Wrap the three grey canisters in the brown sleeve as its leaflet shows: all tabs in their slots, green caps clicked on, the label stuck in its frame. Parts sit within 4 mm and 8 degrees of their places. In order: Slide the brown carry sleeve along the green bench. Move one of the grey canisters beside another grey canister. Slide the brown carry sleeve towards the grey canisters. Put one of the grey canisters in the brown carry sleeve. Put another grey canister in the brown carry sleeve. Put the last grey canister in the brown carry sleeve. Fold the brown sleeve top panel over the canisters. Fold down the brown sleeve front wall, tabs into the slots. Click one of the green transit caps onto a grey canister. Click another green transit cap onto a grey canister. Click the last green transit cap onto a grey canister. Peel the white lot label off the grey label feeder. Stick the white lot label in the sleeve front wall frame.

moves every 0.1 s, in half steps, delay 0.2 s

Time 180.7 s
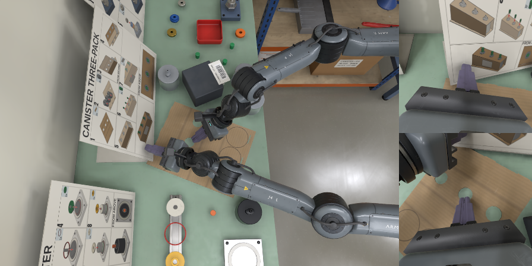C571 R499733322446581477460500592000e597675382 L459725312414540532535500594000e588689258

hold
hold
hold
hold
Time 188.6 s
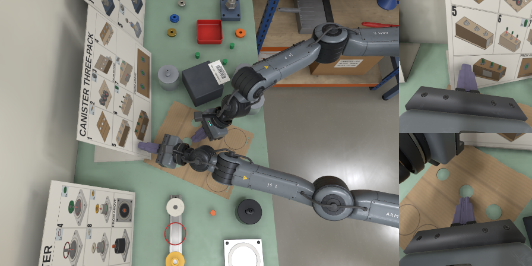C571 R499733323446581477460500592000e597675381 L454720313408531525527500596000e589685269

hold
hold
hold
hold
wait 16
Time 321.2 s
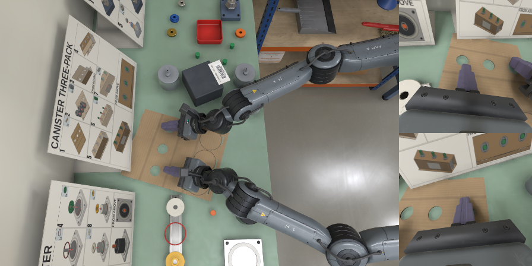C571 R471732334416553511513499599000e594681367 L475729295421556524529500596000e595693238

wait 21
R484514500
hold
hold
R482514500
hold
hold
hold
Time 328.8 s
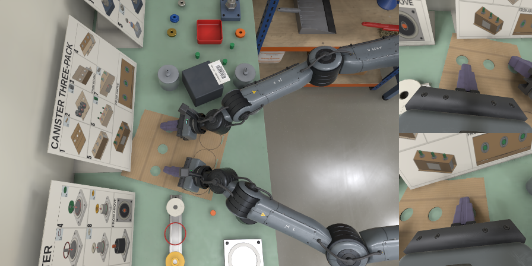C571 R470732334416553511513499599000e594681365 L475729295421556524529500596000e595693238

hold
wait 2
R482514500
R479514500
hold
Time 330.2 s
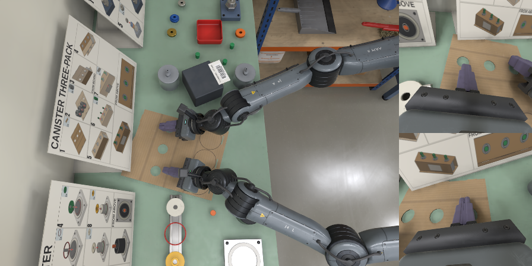C571 R469731334415552511513499599000e593681366 L474728294421556524529500596000e595693238

R509498502499498507500
R510498501
R510500501500500503500
R508500499
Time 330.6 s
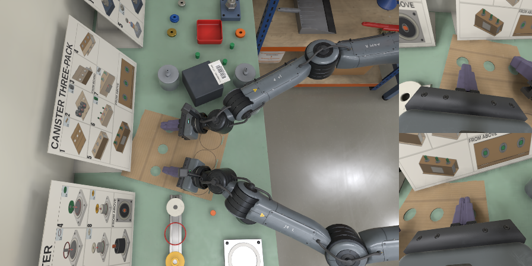C571 R471730334413548510511500599000e593682372 L474728295421556524529500596000e595693238

R510502501500500503500
R507502501
hold
hold
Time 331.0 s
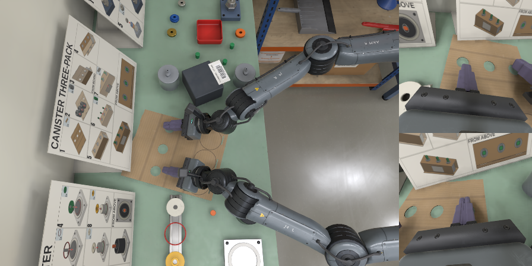C571 R473730334412547510511500599000e594682376 L474728295421556524529500596000e595693238

hold
R500500506 L500500506 B500500501
R501500517500502500500 L500500518500502500500 B500500505
R502500534500504500500 L498500533500504500500 B500500510
R504500544500506500500 L496500541500506500500 B500500515
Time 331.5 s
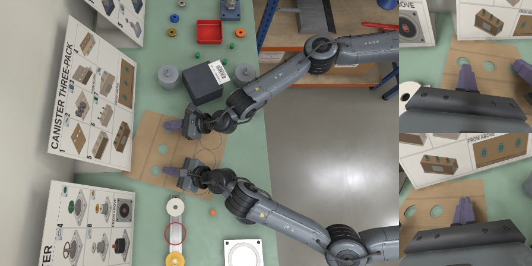C571 R473730334412547510511500599000e593683378 L474728295421556524529500596000e595693238

R505500549500508500500 L495502549500508500500 B500500517
R506500548500508500500 L496502550500508500500 B500500517
R507502543500506500500 L499500544500506500500 B500500515
R505502534500504500500 L498498533500504500500 B500500512
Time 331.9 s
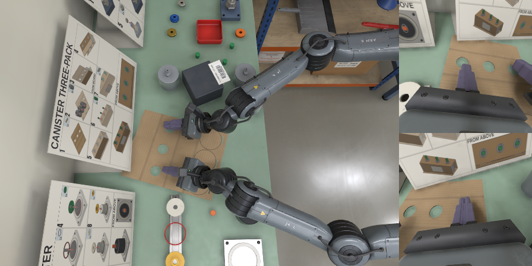C571 R473730335412547510512500599000e591683380 L474729295421556524529500596000e596691241

R501500520 L498500520 B500500507
hold
hold
hold
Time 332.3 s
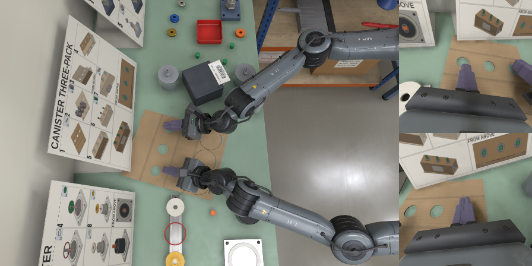C571 R473730334412546510511500599000e589683382 L474728294421556524529500596000e598689243

R501502498
R503504497
R503506497
R503506497
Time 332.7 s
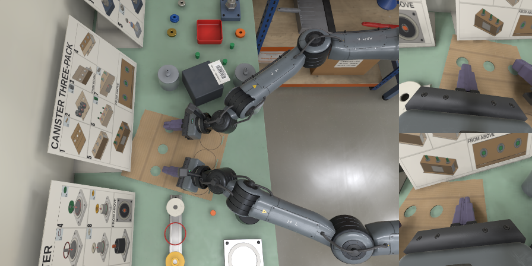C571 R473730334412547510511500599000e590683383 L474728295421556524529500596000e598689243

R501506498
hold
R500504500
R498504499
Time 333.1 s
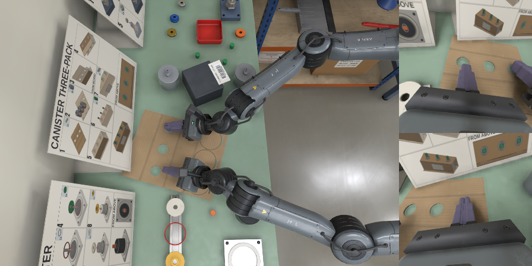C571 R473732334412547510511500599000e590683382 L474728295421556524529500596000e598689243

hold
R497502500
R496502502
hold
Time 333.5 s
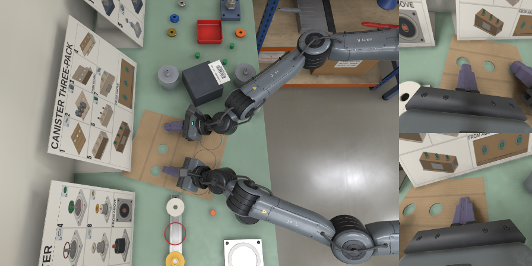C571 R473732334412547510511500599000e590684382 L474728295421556524529500596000e598689243

R496502502
R496502502
R495502503
R496502502
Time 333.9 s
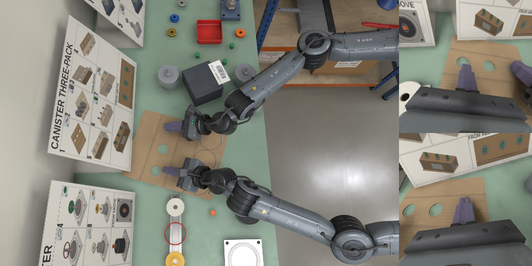C571 R473732334412547510511500599000e590683382 L474728295421556524529500596000e598689243

R495502503
R493502502
hold
R494502500
R493502502
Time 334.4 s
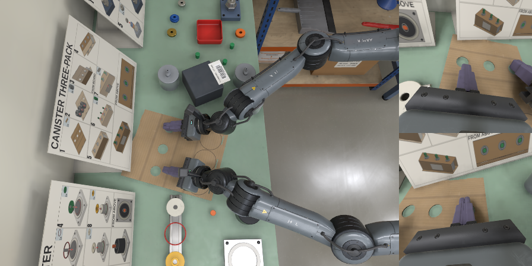C571 R472732334412547510511500599000e589683381 L475729295421556524529500596000e598689243

hold
R495502503
hold
hold
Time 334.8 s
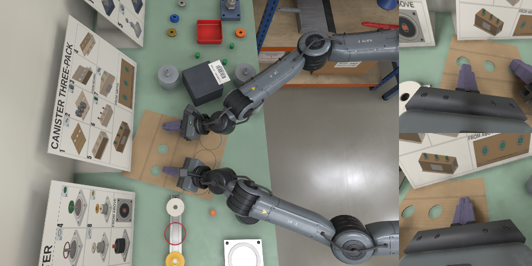C571 R472732334412547510511500599000e589683380 L474728295421556524529500596000e598689243

hold
hold
R496502502
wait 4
R496502502
R495502503
hold
hold
hold
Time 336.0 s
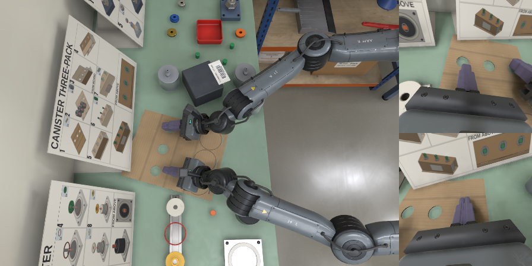C571 R471732334412547510511500599000e589683380 L475729295421556524529500596000e598689243

hold
hold
R493502505
hold
hold
hold
hold
R493502505
hold
R492502506
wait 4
R492502506
hold
hold
R491502508
hold
hold
hold
R489502506
hold
hold
R488502508
hold
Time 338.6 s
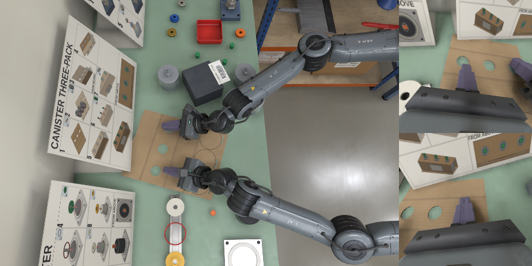C571 R471732334412547510511500599000e589683380 L475729295421556524529500596000e598689243

hold
hold
hold
R488502508
hold
hold
hold
hold
hold
hold
hold
hold
hold
hold
R488502508
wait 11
R486502509
hold
hold
hold
hold
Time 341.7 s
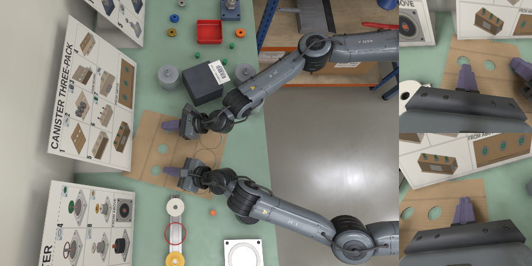C571 R471732334412547509511500599000e589683380 L475729294421556524529500596000e598689243

R486502509
hold
hold
R485502511
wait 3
R484502510
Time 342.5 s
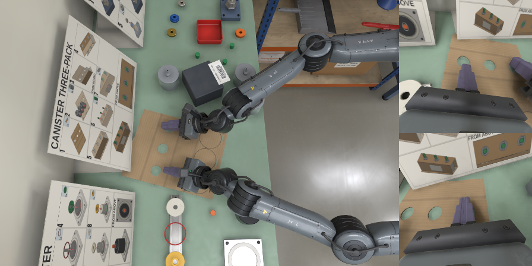C571 R471732335412547509511500599000e589683380 L475729294421556524529500596000e598689243

hold
hold
hold
hold
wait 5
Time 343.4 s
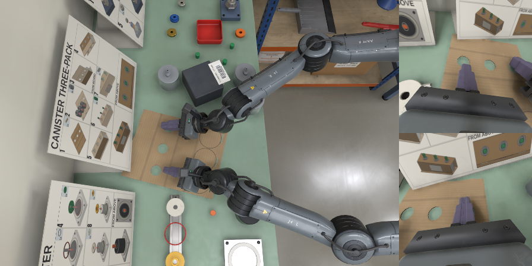C571 R470732335412547509511500599000e589683379 L475729295421556524529500596000e598689243

hold
hold
hold
hold
hold
hold
hold
R484502510
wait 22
R484502510
hold
hold
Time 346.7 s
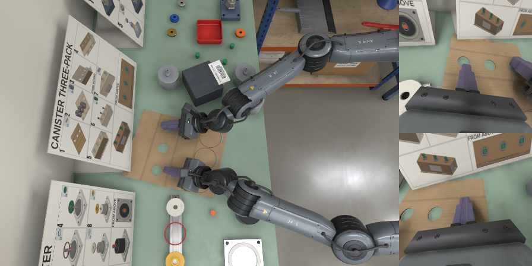C571 R470732335412547509511500599000e589683379 L475729295421556524529500596000e598689243

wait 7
R484502510
hold
hold
R484502510
hold
R484502510
hold
hold
R484502510
hold
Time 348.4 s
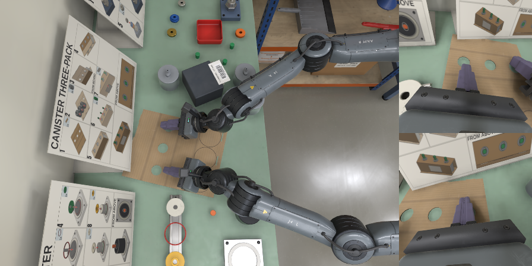C571 R470732335412547509511500599000e589683379 L475729295421556524529500596000e598689243

hold
hold
hold
hold
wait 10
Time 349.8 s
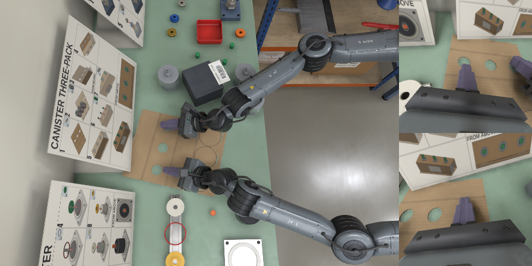C571 R470732335412547509511500599000e589683379 L475729295421556524529500596000e598689243

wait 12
R485504505
hold
hold
hold
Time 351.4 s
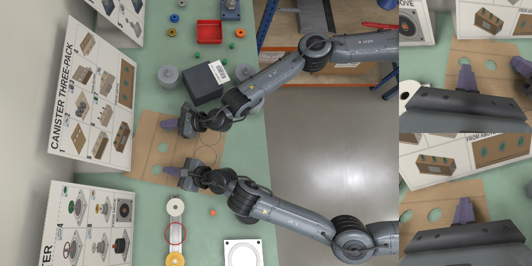C571 R470732336412547510511500599000e589683379 L475729295421556524529500596000e598689243

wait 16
R486504504
hold
hold
R485504505
hold
hold
hold
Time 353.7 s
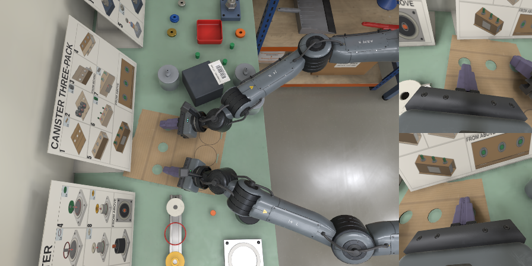C571 R469732336412547510511500599000e589683379 L475729295421556524529500596000e598689243

hold
R485504505
hold
hold
R483504507
hold
hold
R485504508
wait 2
R485504508
hold
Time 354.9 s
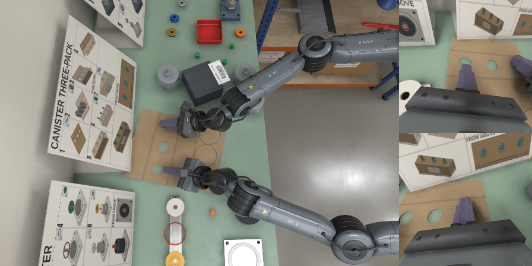C571 R469732336412547509511500599000e589683379 L475729295421556524529500596000e598689243

hold
R485504508
R484504510
hold
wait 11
